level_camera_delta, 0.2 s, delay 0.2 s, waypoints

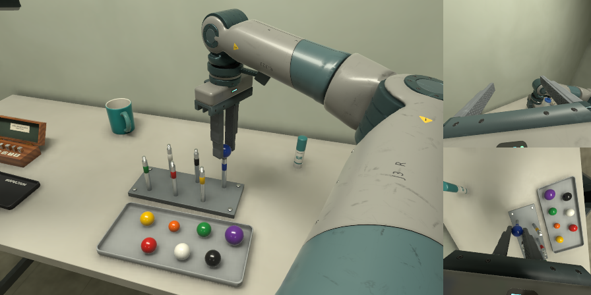R 8 398 570, 0 100 0, -66 0 -75, 30. L -206 58 574, 80 10 59, 59 -29 -75, 128. Camera 529, 0 57 82, 100 -1 0

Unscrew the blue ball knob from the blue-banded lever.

R503500498500422499490 L501500499500500500500
